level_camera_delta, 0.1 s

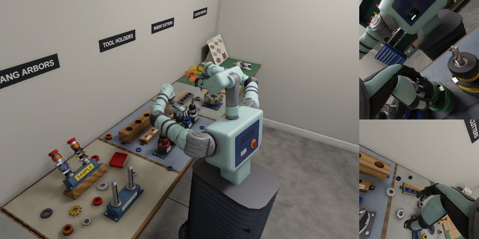R 183 766 1612, 0 100 0, -44 0 90, 58, tips 13 4 104, 20 74 106, 5 74 105. L 49 869 1343, 0 100 0, -96 0 29, 45, tips 11 -9 104, 20 -66 105, 5 -68 106. Base. Camera 1002, 3 55 84, 100 -6 0

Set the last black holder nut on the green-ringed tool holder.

R500500500500500500499t499500500i500500500m500500501 L499502501500469500503t500502500i500498500m500499500 B500500500
